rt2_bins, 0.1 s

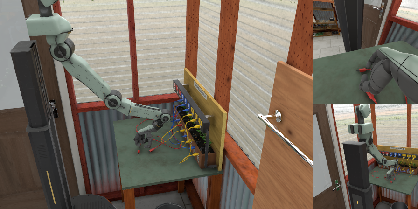R 480 -95 35, -25 -38 -89, -74 67 -8, 14, tips 22 33 128, 23 80 130, 8 52 89, -13 48 80. Base. Camera 287 -1622 1121, 17 88 -45, 98 -20 -2

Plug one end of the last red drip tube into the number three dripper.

0 127 128 127 132 130 131 224 128 128 128 128 128 128 128 128 128 128 128 128 128 128 128
